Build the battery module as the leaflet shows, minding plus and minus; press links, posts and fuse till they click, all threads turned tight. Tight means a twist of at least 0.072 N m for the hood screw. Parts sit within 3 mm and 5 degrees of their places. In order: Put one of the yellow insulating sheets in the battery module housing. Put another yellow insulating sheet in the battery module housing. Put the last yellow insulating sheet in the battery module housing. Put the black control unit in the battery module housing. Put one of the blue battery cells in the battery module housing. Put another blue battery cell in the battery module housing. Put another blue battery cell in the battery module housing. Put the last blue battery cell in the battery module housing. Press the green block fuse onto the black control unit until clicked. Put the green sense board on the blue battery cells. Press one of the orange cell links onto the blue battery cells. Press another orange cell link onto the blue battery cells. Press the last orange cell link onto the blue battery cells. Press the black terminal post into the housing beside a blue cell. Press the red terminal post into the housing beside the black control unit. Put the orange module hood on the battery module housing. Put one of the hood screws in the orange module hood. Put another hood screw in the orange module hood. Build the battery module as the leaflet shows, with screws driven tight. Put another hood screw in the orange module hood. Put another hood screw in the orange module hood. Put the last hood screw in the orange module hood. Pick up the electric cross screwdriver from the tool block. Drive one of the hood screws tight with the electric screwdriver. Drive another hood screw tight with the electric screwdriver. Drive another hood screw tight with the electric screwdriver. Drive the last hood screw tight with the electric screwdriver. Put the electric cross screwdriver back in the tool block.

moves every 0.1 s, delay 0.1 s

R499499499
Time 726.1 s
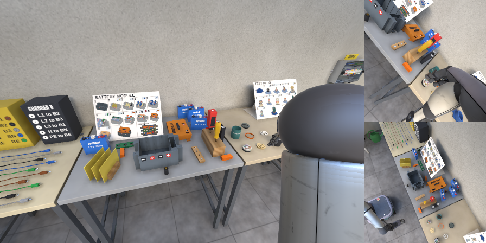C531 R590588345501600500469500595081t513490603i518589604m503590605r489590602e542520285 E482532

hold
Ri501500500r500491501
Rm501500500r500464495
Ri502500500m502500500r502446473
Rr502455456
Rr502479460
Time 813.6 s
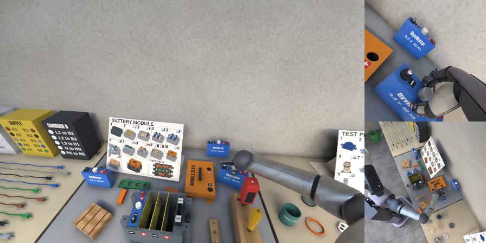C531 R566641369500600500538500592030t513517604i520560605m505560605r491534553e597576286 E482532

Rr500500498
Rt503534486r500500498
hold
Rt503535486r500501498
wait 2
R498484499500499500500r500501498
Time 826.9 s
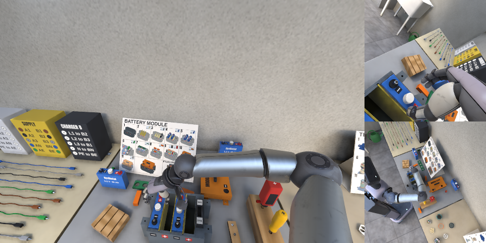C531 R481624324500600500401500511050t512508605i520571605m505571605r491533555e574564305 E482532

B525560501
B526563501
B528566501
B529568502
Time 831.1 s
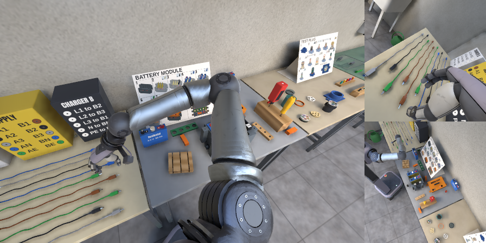C548 R440619309500600500403500474050t512508605i520571605m505571605r491533555e532559334 E452549

R530501555500546500500
R530501557500548500500
R530501558501548500500
R530501558501548500500
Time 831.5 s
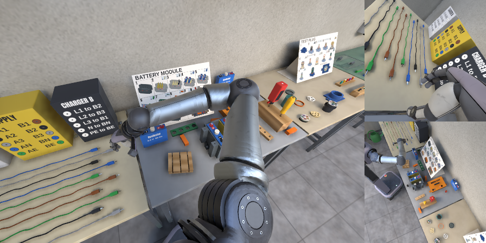C548 R450620327500600500403500525050t512508605i520571605m505571605r491533555e545562332 E452549

R530501558501548500500
R530501558500548500500
R529502555500546500500
R523507545500537499500
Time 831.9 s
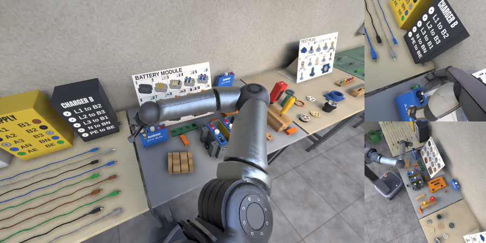C548 R460621347499600500431500573050t512508605i520571605m505571605r491533555e551565330 E452549

R517513532500526499500
R509512517500515499500
R504507507
R501502501501502500500
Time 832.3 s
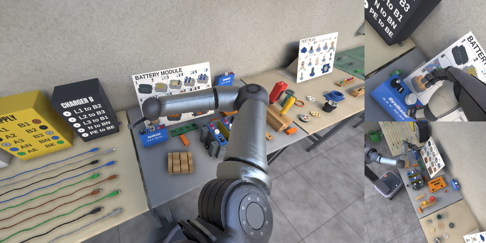C548 R467624360500600500461500592050t512508605i520571605m505571605r491533555e551565331 E452549

hold
hold
hold
R499507498
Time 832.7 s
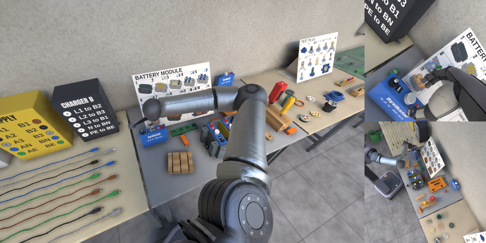C548 R467625361500600500463500593050t512508605i520571605m505571605r491533555e550565331 E452549

R499514498
R499522498
R500524498499499500500
R500523498
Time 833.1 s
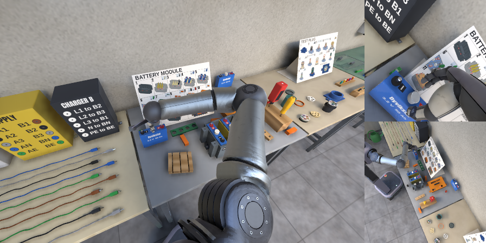C548 R467628360500600501463499593050t512508605i520571605m505571605r491533555e549566331 E452549

R500518498e499506501
R500512498e499506501
hold
hold
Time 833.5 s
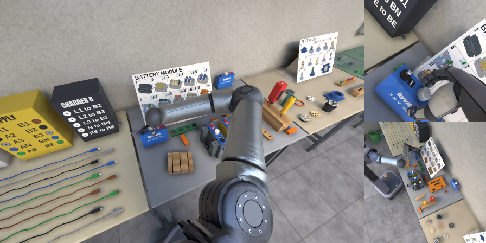C548 R467635360500600500462500592050t512508605i520571605m505571605r491533555e548567332 E452549

Rt500505500i500496500m500496500
Ri500495500m500495500
Rt500505500m500495500
Rt500504500i500495500m500494500
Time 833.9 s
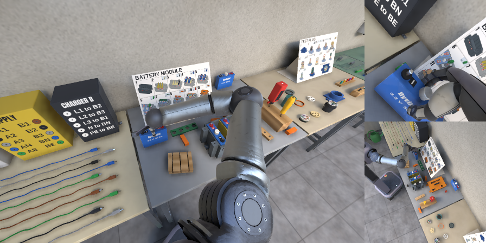C548 R467636360500600500462500593044t513511605i520568605m505568606r491533555e548568332 E452549

Rt500504500i500495500m500495500
Rt500504500i500495500m500494500
Rt500504500i500494500m500499500
Rt500504500i500499500
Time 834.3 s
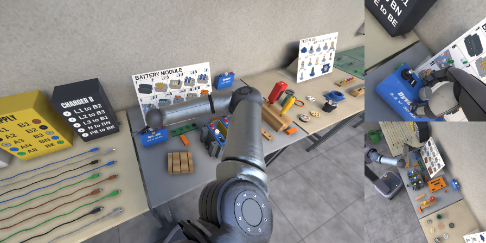C548 R467636360500600500462500593035t513516605i520563606m505563606r491533555e549568332 E452549

Rt500506499i500496499m500495498
Rt502519495i499490497m500488496r500501498
Rt503531489i498483495m499482493r501500497
Rt503533487i498482495m499482493
Rt503533487i498481495m499481493r500500498
Rr500500498
Rr500500498
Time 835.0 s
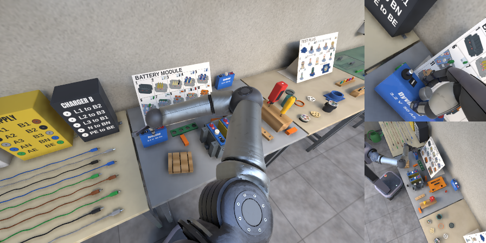C548 R467636360500600500462500593030t513519604i520561605m505561605r492534552e548568332 E452549

Rr500500498
hold
Rr500501498
hold
R500491499
R500477499
R502457500501502500500t504533486r500501499
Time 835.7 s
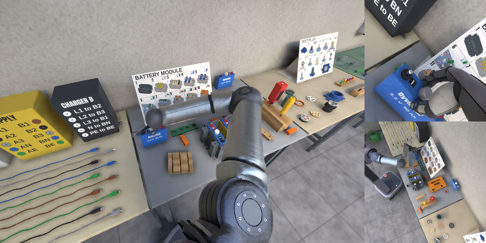C548 R467636360500600499462500593030t513519604i520561605m506561605r492535548e549568332 E452549

R505437501501504500500
R514424503502509500500
R524423508502515499500
R538434514503524499500
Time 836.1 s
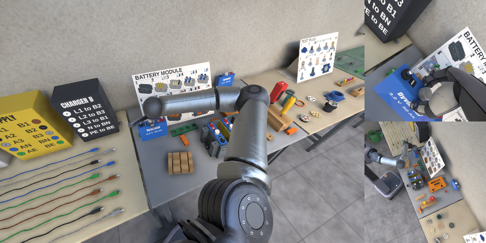C548 R469620360500600500466500594030t513518604i520561605m506561606r492536547e552565330 E452549

R551452519503532498500
R563469520504539498500
R571482516504543498500
R575489508505544499500
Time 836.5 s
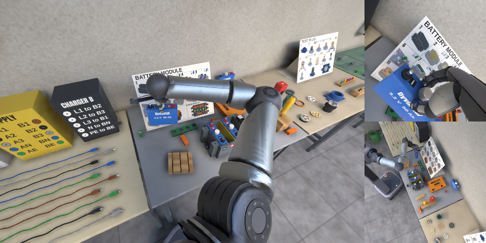C548 R484602367502600503498497600030t513518604i520561605m506561606r492536547e559565326 E452549

R576493499506543499500
R566494494505537499500
R548495492504526499500
R531496493503517500500e513510491
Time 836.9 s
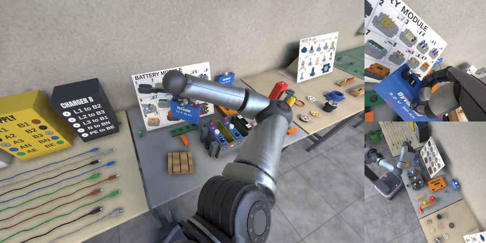C548 R509600368505600506545492589030t513518604i520561605m506561606r492536547e567573321 E452549

R521496493502512500500
R518497494502510500500
R518496494502510499500
R519496494502509499500
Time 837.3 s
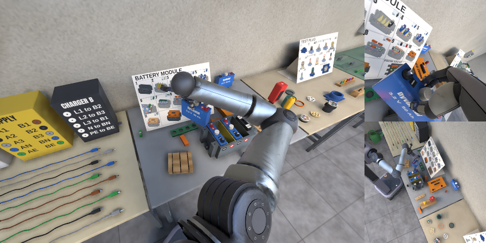C548 R518601366505600508560490580030t513518604i520561605m506561606r492536547e571577318 E452549

R518495493501509499500
R524494491502512500500
R540493485504521501500e522477474
R556495480505528501500e529470463
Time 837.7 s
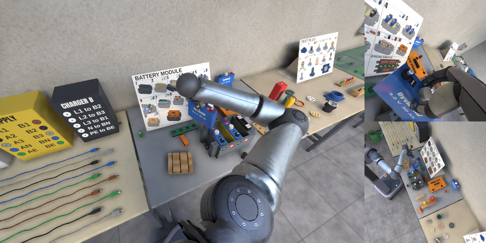C548 R525601365507599508568489572030t513518604i520560605m505560606r492536547e575573315 E452549

R565499475506531501500e530464454
R558506477505528500500e524464457
R539514483504519500500e513472470
R519519490502510500500e505483485
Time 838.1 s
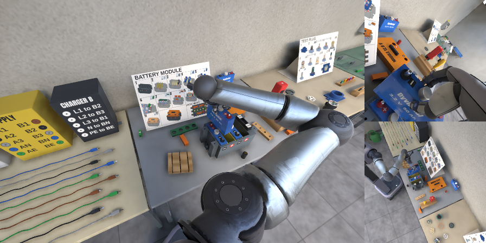C548 R542601359508599511586487550030t513518604i520560605m505560606r492536547e584562301 E452549

R505514496
hold
hold
hold
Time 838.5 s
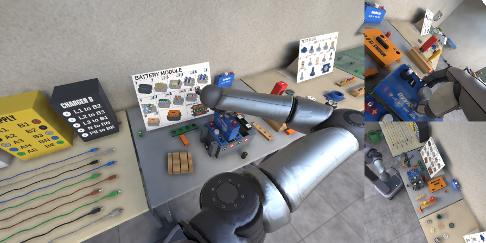C548 R550608356509599512591487538030t513518604i520560605m505560606r492536547e585558298 E452549

R499496498
R499497498501500499500
R499499499501500498500
R499500499
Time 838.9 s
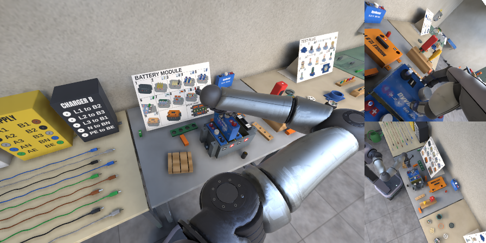C548 R550608356510599512591486538030t513518604i520560605m505560606r492536547e585558298 E452549

R499502499501500499500
R499502498
R499502497
R500500496500500499500
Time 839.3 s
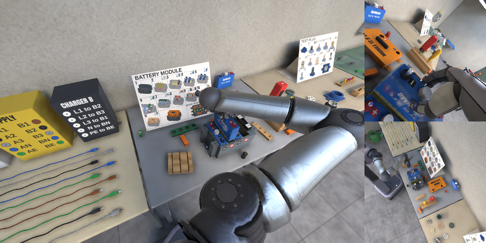C548 R550609356511599513591485538030t513518604i520560605m505560606r492536547e585558298 E452549

R500499495499500499500
R500499497497500498500
R498499501495500498500
R496499503495500498500
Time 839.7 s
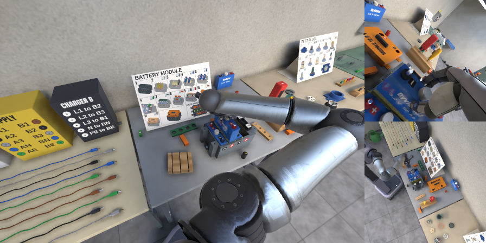C548 R550611355512599512591485538030t513518604i520560605m505560606r492536547e585558298 E452549

R495498502496500499500
R496498501497500501500
R500498501498500503500
R503498502498500505500
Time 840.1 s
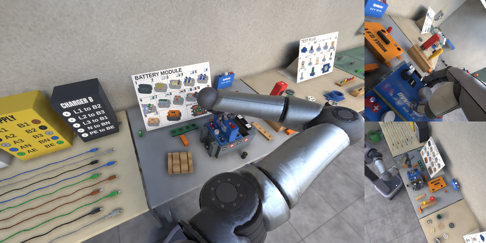C548 R549611356513599507591486539030t513518604i520560605m505560606r492536547e584559301 E452549

R505499502497500506500
R505500502497500506500
R505500502498500506500
R504500501498500506500
